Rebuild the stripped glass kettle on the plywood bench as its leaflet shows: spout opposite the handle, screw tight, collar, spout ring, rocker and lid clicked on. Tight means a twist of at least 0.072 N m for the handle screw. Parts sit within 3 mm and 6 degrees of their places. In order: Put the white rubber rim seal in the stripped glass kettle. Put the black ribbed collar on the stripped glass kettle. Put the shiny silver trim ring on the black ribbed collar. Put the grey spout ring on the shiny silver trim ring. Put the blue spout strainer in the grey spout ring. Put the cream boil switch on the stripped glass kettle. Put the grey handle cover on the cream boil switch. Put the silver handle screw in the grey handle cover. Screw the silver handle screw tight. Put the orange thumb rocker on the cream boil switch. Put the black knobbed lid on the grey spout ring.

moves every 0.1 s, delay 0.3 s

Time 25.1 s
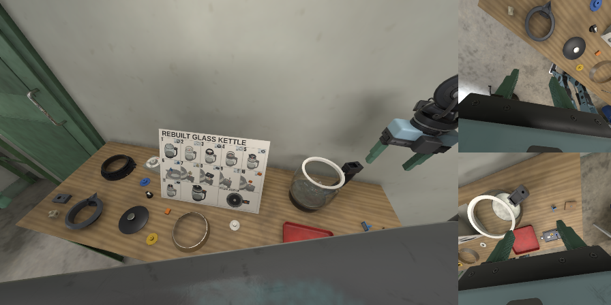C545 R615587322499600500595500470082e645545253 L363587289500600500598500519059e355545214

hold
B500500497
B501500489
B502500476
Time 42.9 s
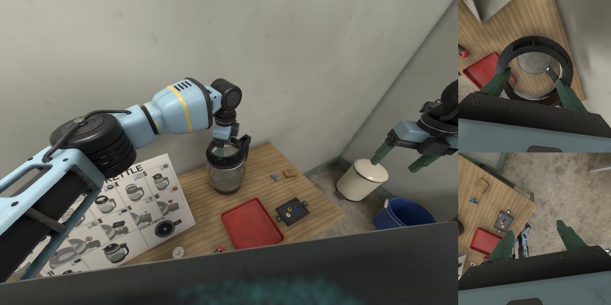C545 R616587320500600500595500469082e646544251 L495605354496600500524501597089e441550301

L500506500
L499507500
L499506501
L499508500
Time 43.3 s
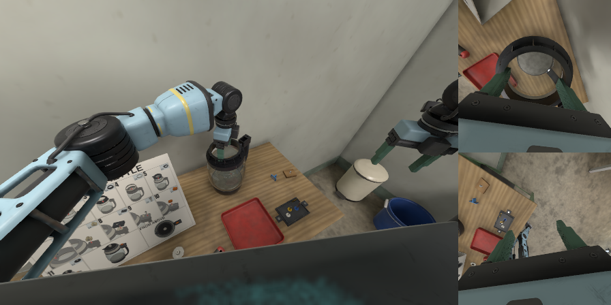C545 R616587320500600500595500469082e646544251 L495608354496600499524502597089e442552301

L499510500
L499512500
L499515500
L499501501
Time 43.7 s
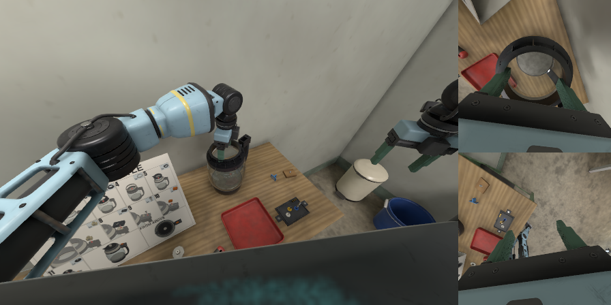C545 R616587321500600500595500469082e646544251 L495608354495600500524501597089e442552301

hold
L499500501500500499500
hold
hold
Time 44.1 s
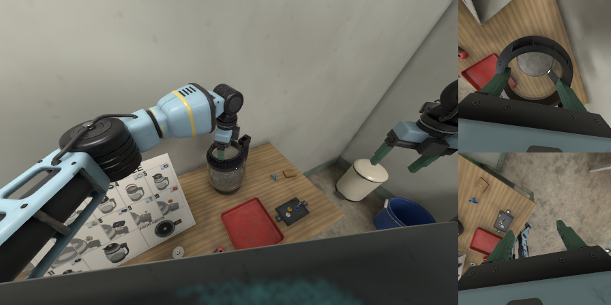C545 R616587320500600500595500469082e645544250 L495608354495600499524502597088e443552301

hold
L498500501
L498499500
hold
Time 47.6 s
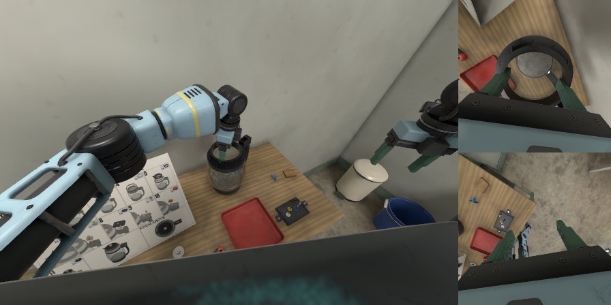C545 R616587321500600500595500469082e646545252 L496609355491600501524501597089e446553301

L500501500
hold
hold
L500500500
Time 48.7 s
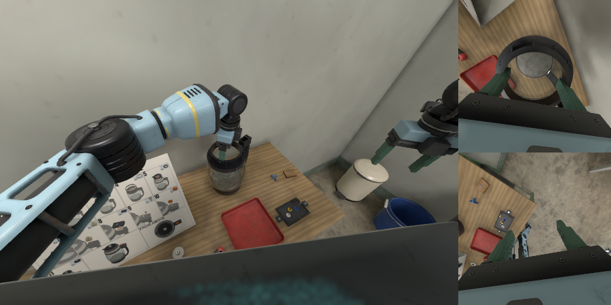C545 R616587320500600500595500469082e646544250 L496609354490600500524502597089e446553301

hold
hold
hold
hold
hold
hold
L500499500
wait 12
L500499500499500500490
L500499500499500500490
L500499500500500500490
hold
hold
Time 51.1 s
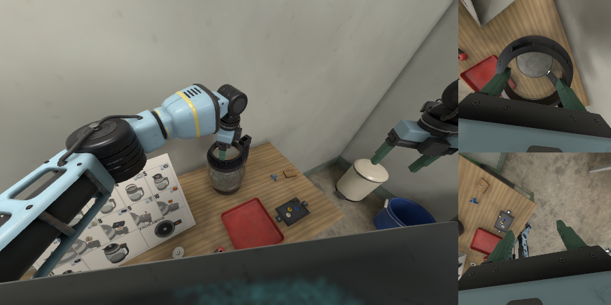C545 R616587320500600500595500469082e646544251 L496608354491600499525503597078e446553301

hold
L500495500
L500481500
R500500500 L496468498500500500478
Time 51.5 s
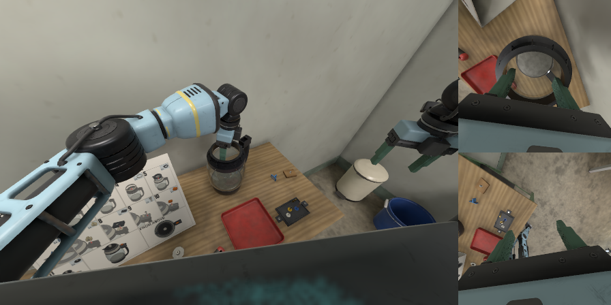C545 R616587320500600500595500469082e646544251 L496608354491600500524503597071e446552301

L486462493500498500500
L473464488499495499500e464482501
L460470482499493499500e449485498
L451477477500491499500
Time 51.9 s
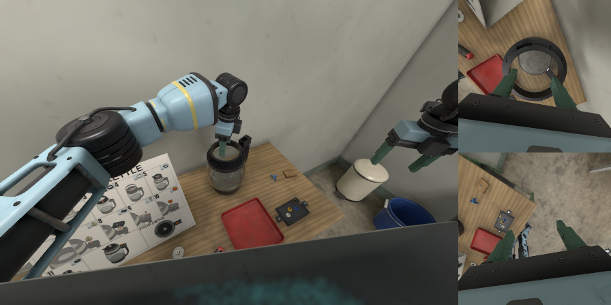C545 R616587320500600500595500469082e646544251 L495599353491600500524502597057e445549301

L447483473500489499500e438493488
L446487473499488499500e439487482
L445491472499487500500e442489478
L445494472499486500500e444496475
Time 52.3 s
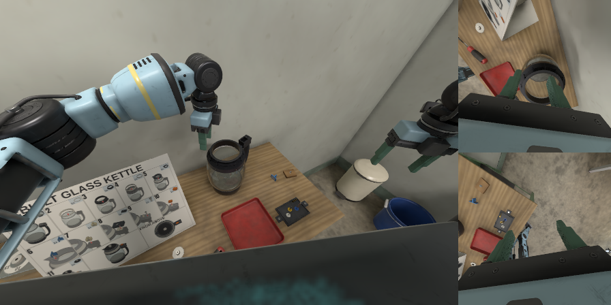C545 R616587320500600500595500469082e646544251 L475586343493600499511501599049e418542298

L445495472499486499500e446500471
L444496472499485499500e449501466
L444497472500485499500
L445497472500485499500
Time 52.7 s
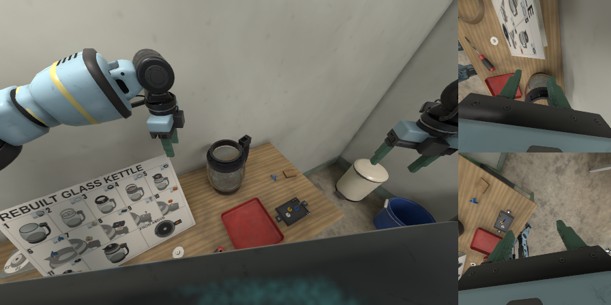C545 R616587320500600500595500469082e646544251 L451583331494600498492502600049e393539287

L445500472499485499500
L445499473500485499500
L445500473500485500500
L445500472500485500500
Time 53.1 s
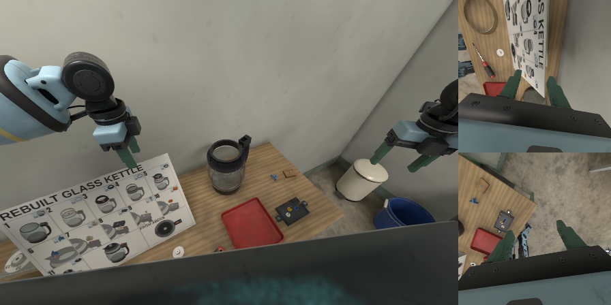C545 R616587321500600500595500469082e646544251 L431582321497600497472502596049e378541275

L445501472500486499500
L446501473501487499500
L446502473500488500500
L446502473500488500500
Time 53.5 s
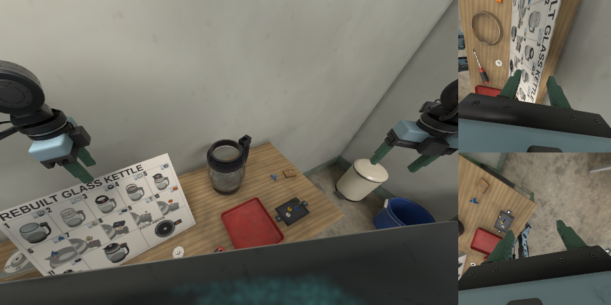C545 R616587321500600500595500469082e646544251 L407582309499600498452502588049e364543254

L445502473501489500500
L447503474501491500500
L452504476500493500500
L460505480500496500500
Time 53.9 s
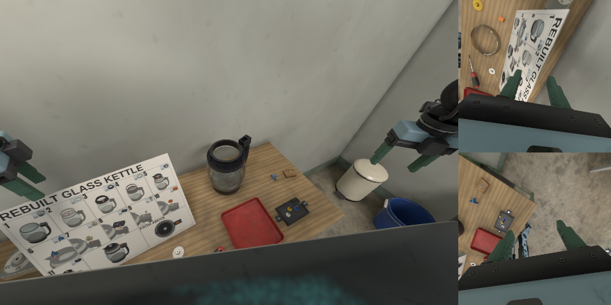C545 R616587321500600500595500469082e646544251 L384583297500600499437501577049e356544231

L471505486500498501500
L483505491
L492503496
hold
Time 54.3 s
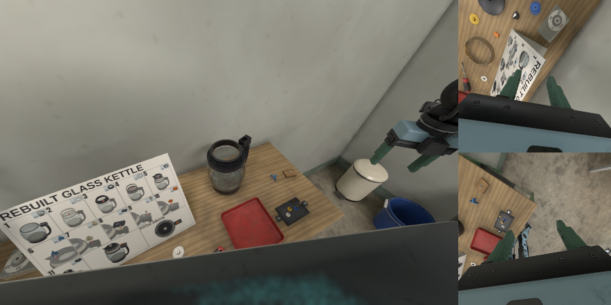C545 R616587321500600500595500469082e646544251 L365585287501600499430501572049e356544214

hold
hold
B498502507
B495506522
B492510539
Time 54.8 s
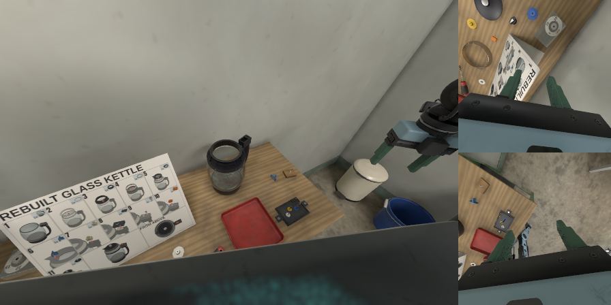C545 R616587321500600500595500469082e646544251 L362586285500600499430501571049e356544210

B488514553
L499500499 B486517563
B485518567
B485517565
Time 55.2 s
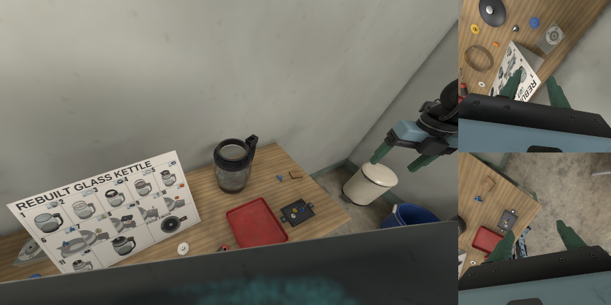C545 R616587321500600500595500469082e645544251 L362586285500600499430501571049e355544210

B487515558
B490512546
B493508530
B497503513
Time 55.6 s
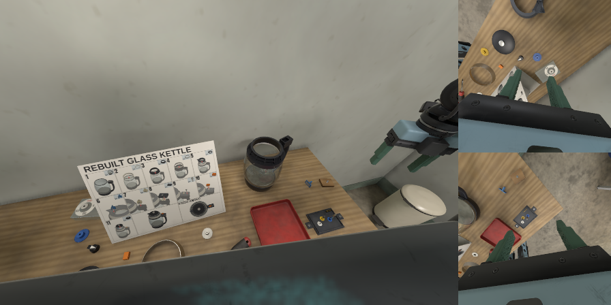C545 R616587321500600500595500469082e645545253 L362586285500600499430501571049e356544207

L501500501499500500500
hold
hold
hold
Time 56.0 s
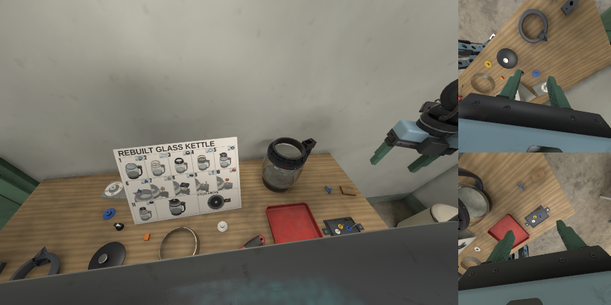C545 R616587321500600500595500469082e646545251 L362586286500600500430500571049e356544211

hold
hold
hold
R487500497500499500500
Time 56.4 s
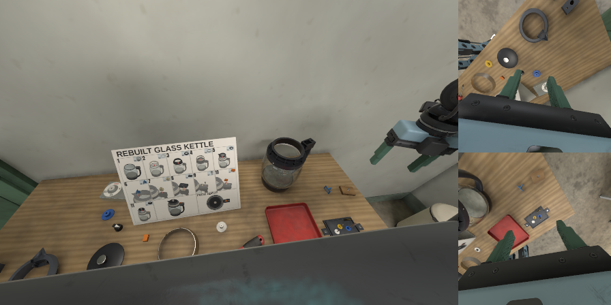C545 R616587321500600500595500469082e646544251 L362586285500600499430501571049e356544211

R471501493500497500500
R454506490500494500500
R444512488500491500500
R439516487500489500500
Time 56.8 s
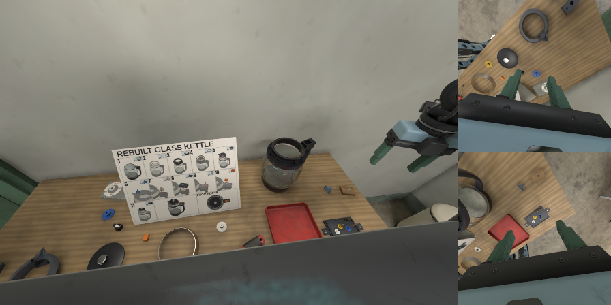C545 R612587320500600500595500470082e645545252 L362586285500600499430501571049e355544211

R439518486500487501500
R439518486500486501500
R438518486500485501500e478522542
R438519486500483501500
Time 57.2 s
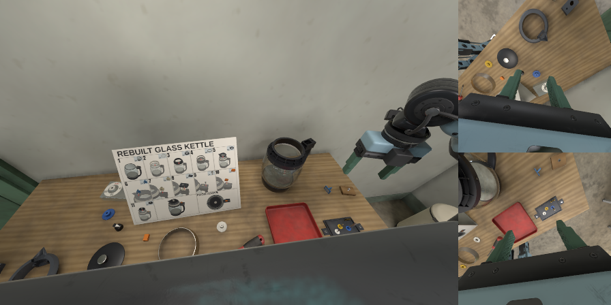C545 R589592315501600500599499484082e642551263 L362586285500600499430501571049e356544211

R439519486500482500500
R439519486500482500500
R439519486500482501500e455520544
R439520486500481501500e452512541
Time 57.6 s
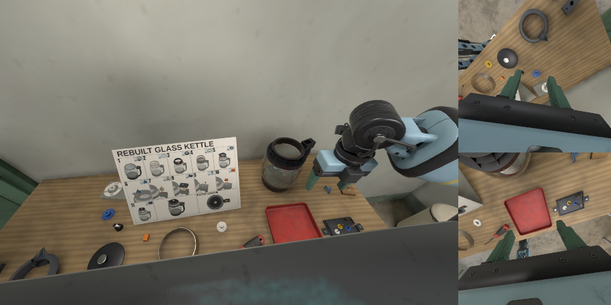C545 R562601309500600500600500507082e630562282 L362586285500600499430501571049e356544211

R440520487500481501500e448505539
R440520487500481501500e444507534
R440521486500482500500e440513527
R440521486500482500500
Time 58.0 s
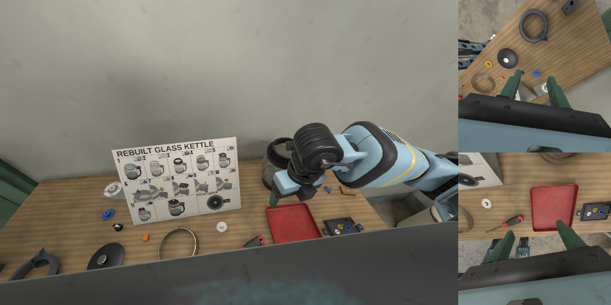C545 R536609302500600500594500535082e608569301 L362586285500600499430501571049e356544211

R440521486500482501500
R440523486500483501500
R440523487500484501500
R440523487500485501500
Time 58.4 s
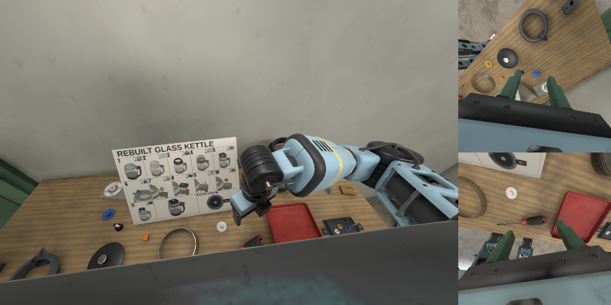C545 R513617298501600500583499556082e588573309 L362586286500600499430501571049e356544211

R441523487500486501500
R441525487500487501500
R443527487500489501500e445511484
R449527489500492501500e452512481
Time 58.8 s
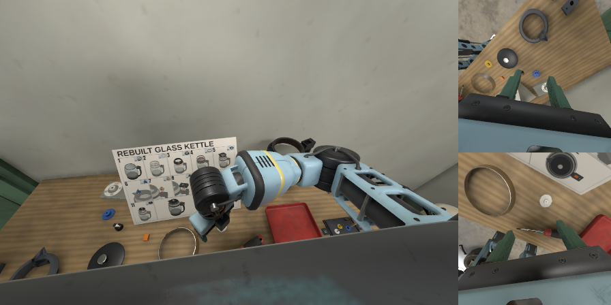C545 R484628291500600500565500576082e555579310 L362586286500600499430501571049e356544211

R458527491500495501500e461510481
R474524495e476509486
R489520499
R498513501500500500500
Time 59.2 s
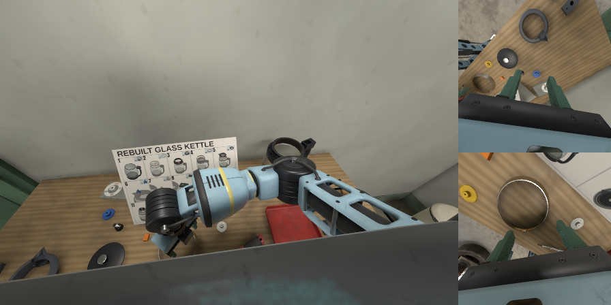C545 R464638286500600500554500584082e538582304 L362586285500600499430501571049e356544211

hold
hold
hold
hold
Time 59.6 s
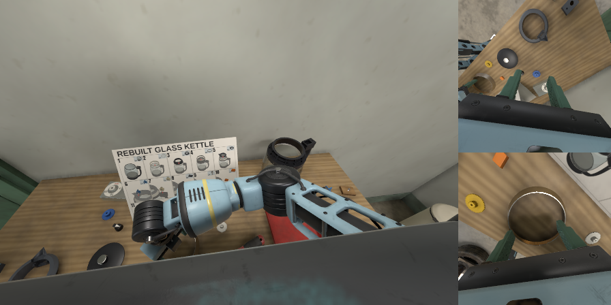C545 R456647284500600500552500585082e531585300 L362586285500600499430501571049e356544211

R501509502
R501517504500500501500
R501519503
R501514502500500500528
R500508501
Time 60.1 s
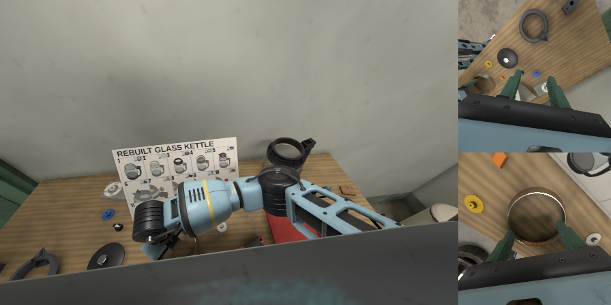C545 R457649285500600500552500585082e532586299 L362586285500600499430501571049e356544211

R500504500
hold
hold
hold
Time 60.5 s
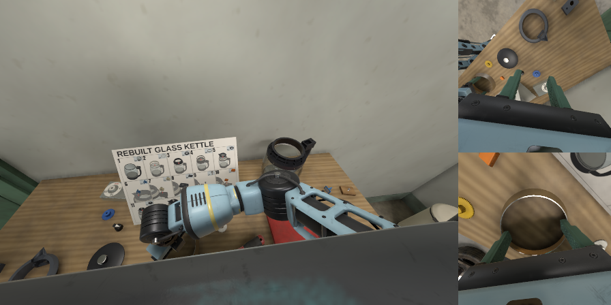C545 R457654286500600500552500585102e532588298 L362586285500600499430501571049e356544211

R502485500500501500500
R504468502500502500500
R510453509500505500500e512483515
R519448515500508500500e519482517
R528449521500510500500
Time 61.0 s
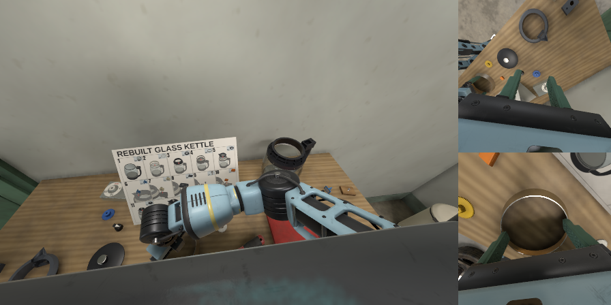C545 R457650286500600500553500585105e533585301 L362586285500600499430501571049e356544211

R533453525500511500500
R537458528500512499500
R540461531500513499500e540475517
R543465533500514499500e544470515
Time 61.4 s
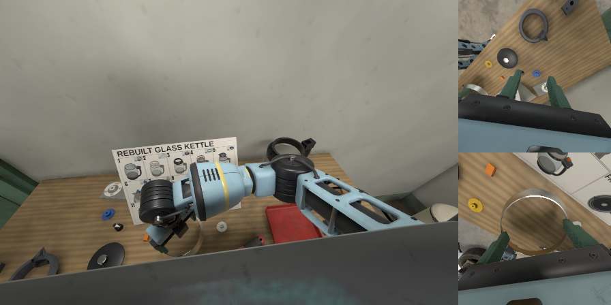C545 R464631291499600500561500579105e540579307 L362586285500600499430501571049e356544211

R544467533500515499500e545473511
R545469534499515500500e546474507
R546472534499515500500e547471504
R546473535500516499500e545473499
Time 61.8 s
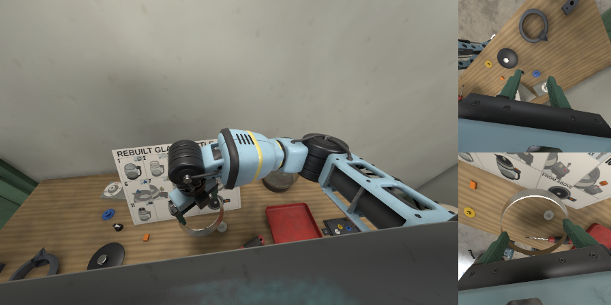C545 R483612306500600501577500564105e562566315 L362586285500600499430501571049e356544211

R546475535500516499500
R547478536500515499500
R548479536500515499500
R547480537500515500500
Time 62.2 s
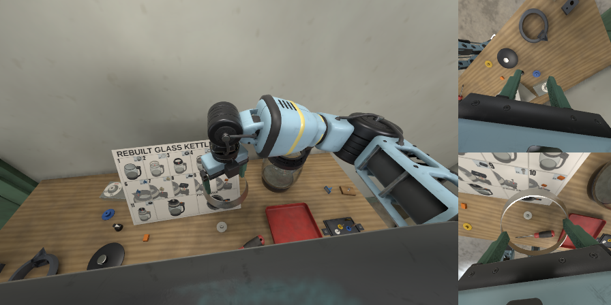C545 R500601318499600500588500547105e577557315 L362586285500600499430501571049e356544211

R548482537500514500500
R549485537500513499500
R549487537500512499500
R549493537500510500500
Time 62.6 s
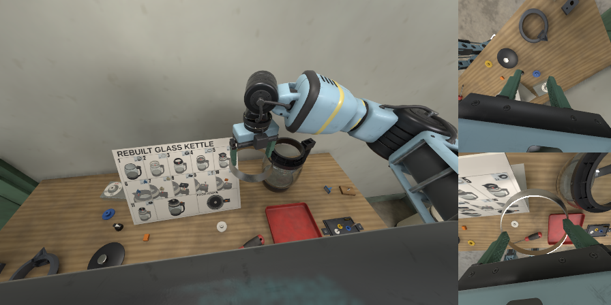C545 R521592334500600500596500526105e593552312 L362586286500600499430501571049e356544211

R547499536500509500500
R538510530500506499500
R527520521501503499500
R514524511
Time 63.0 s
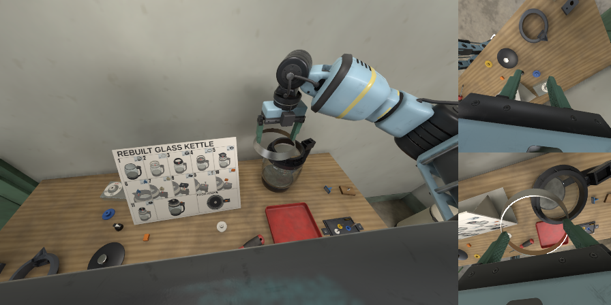C545 R542587350499600500600501509105e604549307 L362586286500600499430501571049e356544211

R505521504
R500512500500500500500
hold
hold
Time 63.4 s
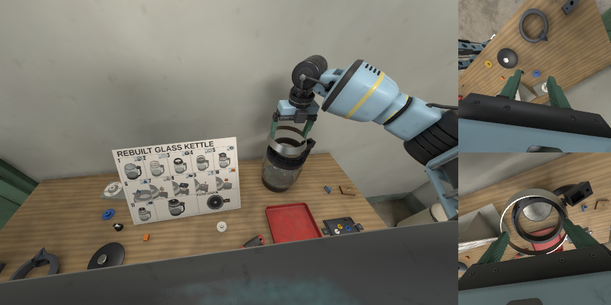C545 R555595360500600500600500503105e607552305 L362586285500600499430501571049e356544211

R504501494501500500500
R507503490
R506502492
hold
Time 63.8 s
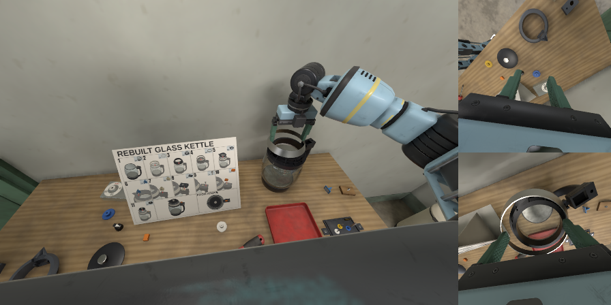C545 R555597360500600500600500503105e608553304 L362586286500600499430501571049e356544211

hold
hold
R500501500
R500503500
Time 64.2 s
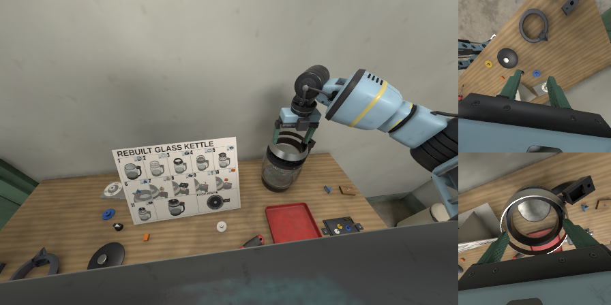C545 R556597357500600501600500503105e610553303 L362586286500600499430501571049e355544211

R500505501
R500506501
R500506500
R500506499
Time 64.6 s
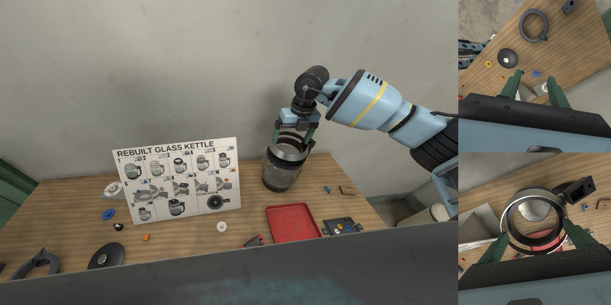C545 R556598357500600501600500503105e610553303 L362586286500600499430501571049e356544211

R500506500
R500506500
R500505500
R500505500
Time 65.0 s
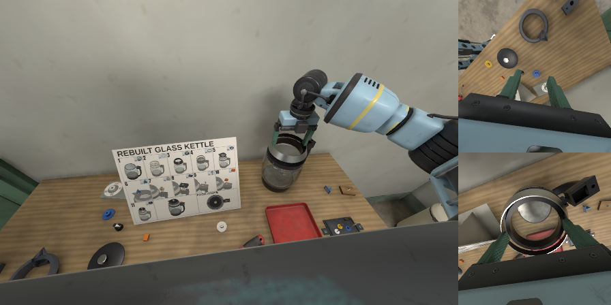C545 R556601357500600501600500503105e610554303 L362586286500600499430501571049e356544211

R500506500
R500506500
R500500500
hold
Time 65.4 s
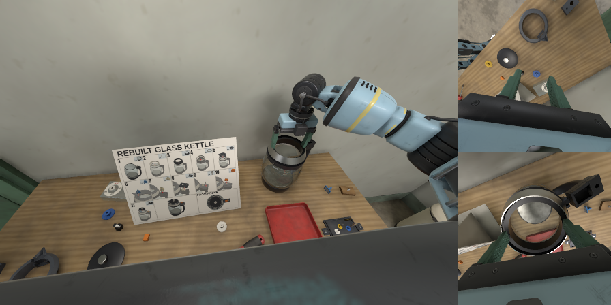C545 R556603357500600501600500503105e610555302 L362586286500600499430501571049e356544211

hold
hold
hold
hold
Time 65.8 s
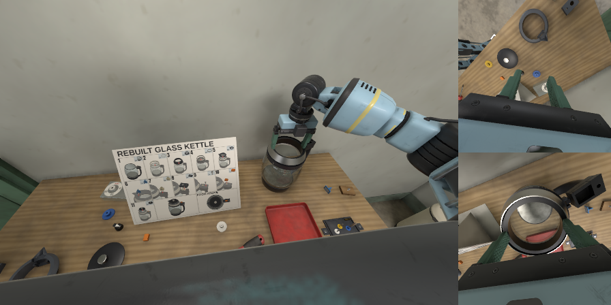C545 R556604357500600501600500503105e611556302 L362586286500600499430501571049e356544211

R500500500500500500490
R500500500501500499490
R500500500501500500493
hold
R498500501
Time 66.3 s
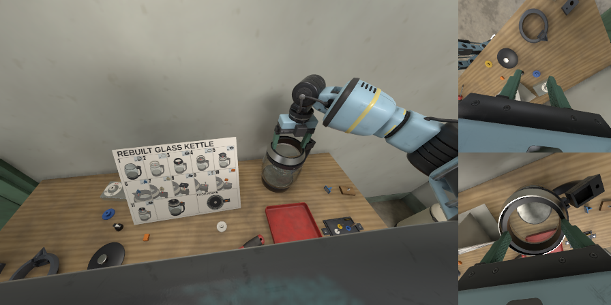C545 R557603357500600501600500503095e610556302 L362586286500600499430501571049e356544211

R499491500500502500500
R503479499500504500460
R516471495500511501460
R531471489500520501470
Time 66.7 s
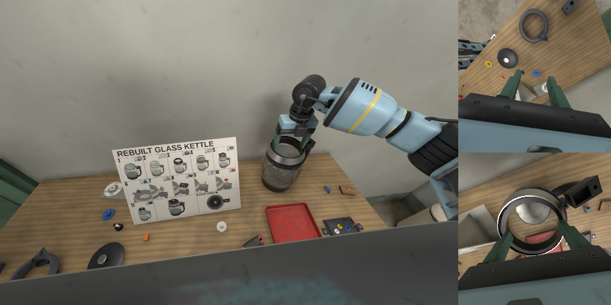C545 R557602357501600501600499502090e611555302 L362586285500600499430501571049e356544211

R544477485500529500500
R551483482500535500500
R554489481500539500500
R554491481500540500500
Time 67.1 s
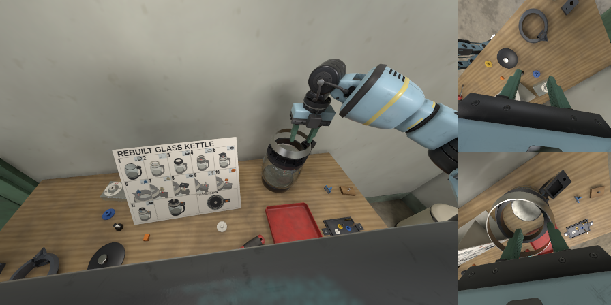C545 R566592354500600501598500481046e616552299 L362586286500600499430501571049e356544211

R554494481500539500500
R554495482500537501500
R550497483500531501500
R544498485500523500500
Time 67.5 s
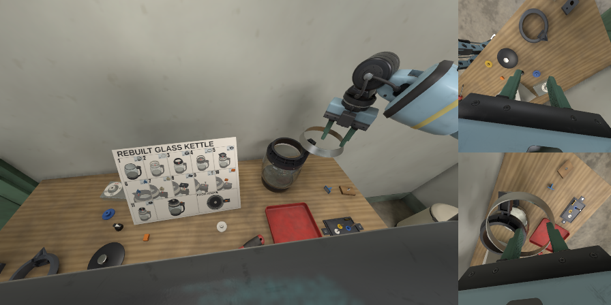C545 R592587345501600501567500425046e632549281 L362586286500600499430501571049e356544211

R533501489500514499500
R522502493500506500500
R511502496
R504500498500500500500
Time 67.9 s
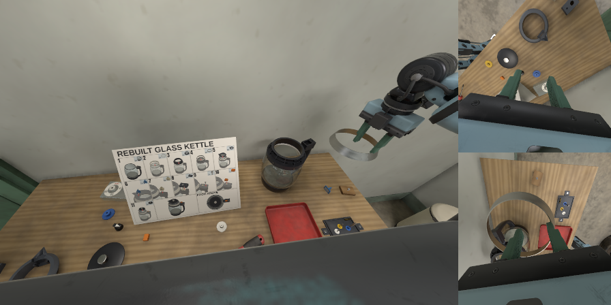C545 R609586339500600501537501407046e638548271 L362586286500600499430501571049e356544211

R500500500
hold
hold
hold
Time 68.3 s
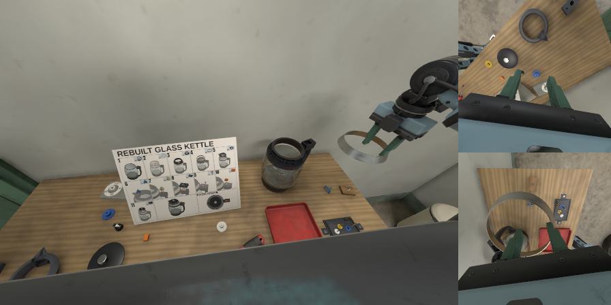C545 R614586337500600501534501406046e641547267 L362586286500600499430501571049e356544211

B501499497
B504495486
B508489470
B512483453
B515478441
